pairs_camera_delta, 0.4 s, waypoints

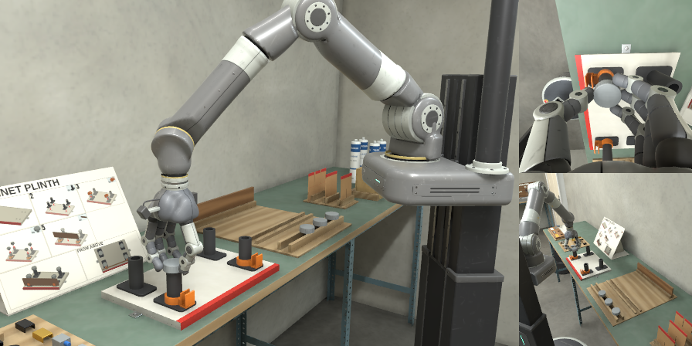R -194 202 1099, -4 98 21, -79 -16 60, 43, tips 0 -31 175, 30 20 176, 0 35 179, -30 20 176. Base. Camera 535, 1 -98 -20

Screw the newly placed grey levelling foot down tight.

position x=-2 y=+1 z=+0 rotation rx=-0.5 ry=+52.6 rz=+10.7 grip=-15 thumb thumb_x=+0 thumb_y=+14 thumb_z=-4 index index_x=+0 index_y=+0 index_z=+0 middle middle_x=+0 middle_y=-16 middle_z=-4 ring ring_x=+0 ring_y=+1 ring_z=+0 | base forward=+0 left=+0 turn_left=+0.0
